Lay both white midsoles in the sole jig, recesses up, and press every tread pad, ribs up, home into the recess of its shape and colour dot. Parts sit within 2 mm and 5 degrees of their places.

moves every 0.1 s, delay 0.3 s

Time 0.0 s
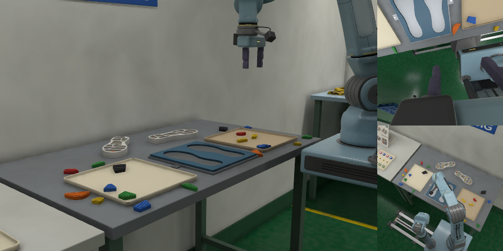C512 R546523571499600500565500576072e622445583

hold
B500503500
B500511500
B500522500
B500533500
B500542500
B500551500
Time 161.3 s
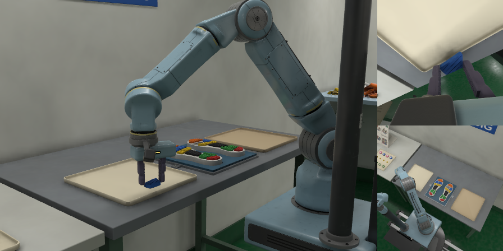C512 R475587491498600500590501545040e538490510

R519495568500504500500
R518496567500503500500
R519496568500503499500
R519496567500504499500
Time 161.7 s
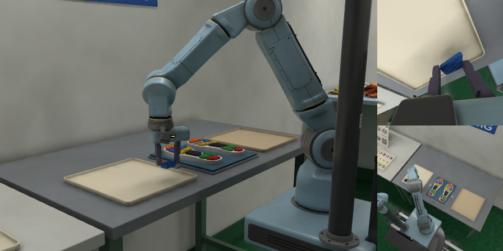C512 R483584520499600500592501540040e547483523

R519496568500504500500
R518497568501503500500
R518498567501503500500
R518499566500504500500
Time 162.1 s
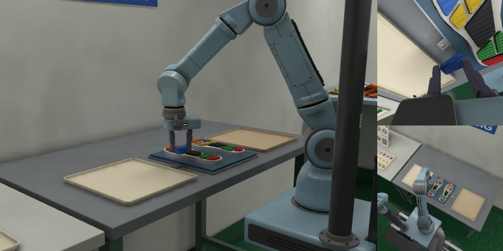C512 R493582553499600500594501535040e555480537

R518500563500504500500
R516501556
R512503545501502500500
R508506529
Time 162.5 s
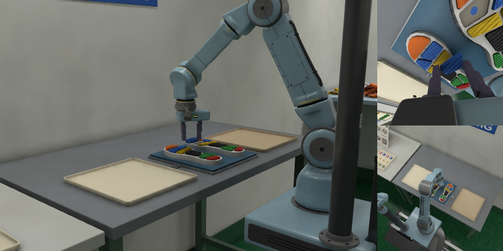C512 R500582579499600500595501530040e556481545

R503508513500501500500
R501506504
hold
hold
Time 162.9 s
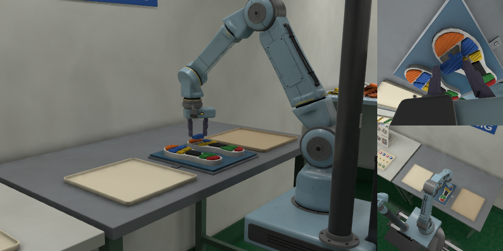C512 R505584595500600501596500528040e556483553

hold
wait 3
R499504499
R499508499
R499508499
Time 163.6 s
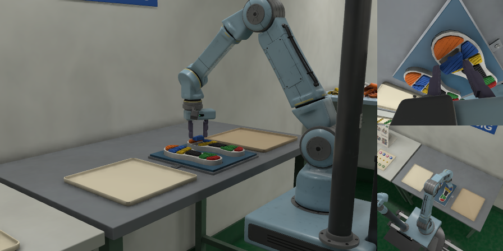C512 R505585596500600501596500528040e555484554

R500506500
R500504500
R500503501500500500515
R500501500500500500507
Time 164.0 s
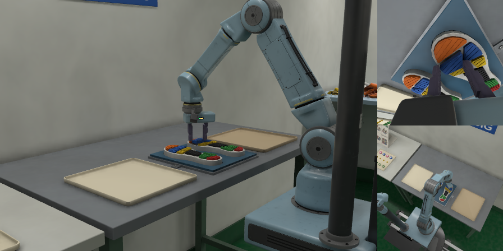C512 R505587595500600500596500528040e554485555

hold
hold
hold
hold
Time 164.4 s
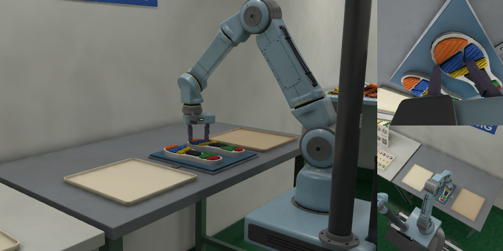C512 R505588596500600500596500528047e553485556

R499497500
R500494500500500500460
R508495502500500500460
R515498505500500500460
R514499505500500500462
R509501503
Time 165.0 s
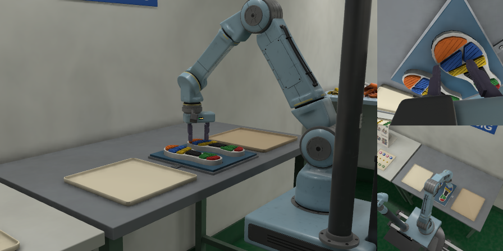C512 R506587596500600500596500528038e555484555

R504502501
R501503500
R500504500
R500505500
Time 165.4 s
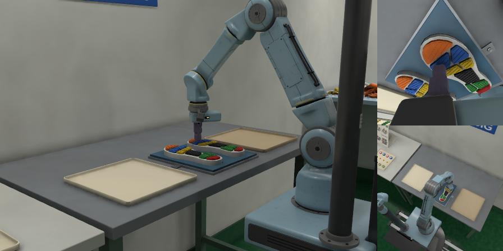C512 R510587597500600500596500528000e557483555

R500505500
R500504500
R500504500
hold
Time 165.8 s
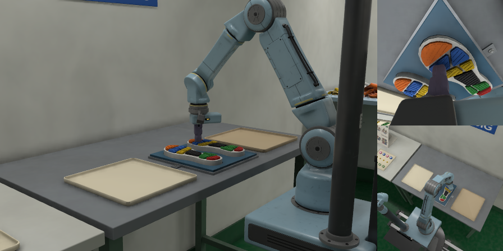C512 R510588597500600501596500528000e556484556

hold
R500495500
R500484500500500500540
R500466499500500500540
R500454500500500500540
R500452500500500500540
R500457500500500500540
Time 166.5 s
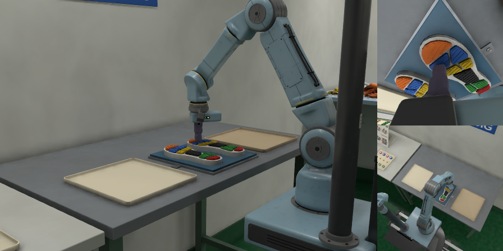C512 R510584597500600501596500528007e559482553

R500469500500500500532
R500482500
R500492501
R500497500
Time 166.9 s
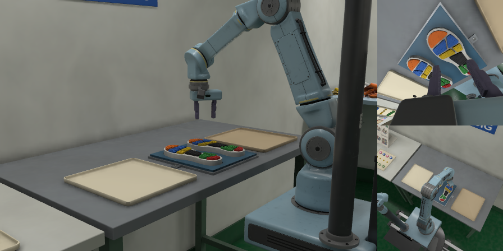C512 R510566597500600501596500528055e565478549

hold
hold
hold
hold
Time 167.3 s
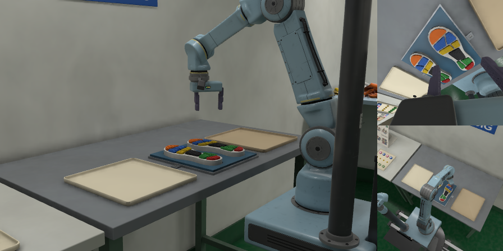C512 R510561597500600501596500527072e567477548

hold
hold
hold
hold
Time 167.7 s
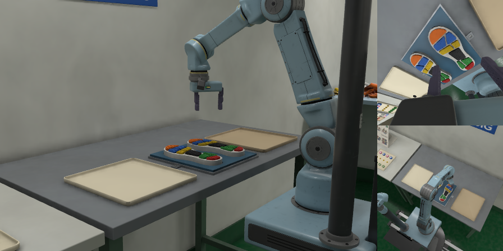C512 R510561597500600501596500527072e567477548

hold
hold
hold
hold
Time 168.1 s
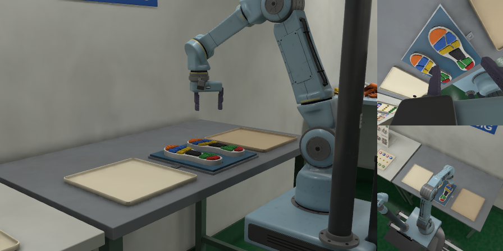C512 R510561597500600501596500527072e567477548

done
